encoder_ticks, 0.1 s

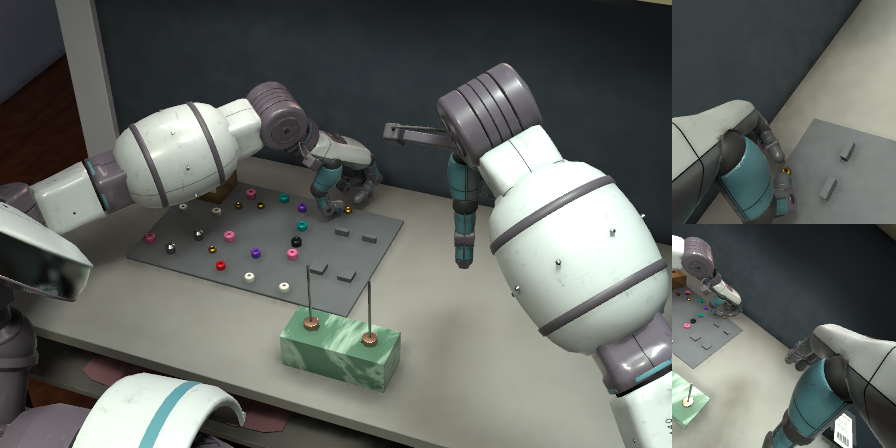R joints 97 78 -22 125 -99 97 -140, 590 -403 306, 0 0 -100, 100 0 0, 119, tips 21 -14 152, 30 130 154, 6 130 155. L joints 111 11 -70 65 62 -61 11, 948 -140 16, 1 -1 -100, -77 64 -1, 6, tips 24 -39 133, 26 -77 135, 9 -54 93. Torso joints 271. Base. Camera -407 -519 1071, 76 22 -61, 26 -96 -3
3148,2933,1792,3475,926,3156,450,119,21,-14,152,30,130,154,6,130,155,3314,2169,1252,2786,2752,1349,2178,6,24,-39,133,26,-77,135,9,-54,93,271,0,0,2048

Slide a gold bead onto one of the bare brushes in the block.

3148,2933,1792,3475,926,3156,450,119,21,-14,152,30,130,154,6,130,155,3310,2167,1251,2784,2749,1353,2178,6,24,-39,133,27,-77,135,9,-54,94,271,0,0,2048
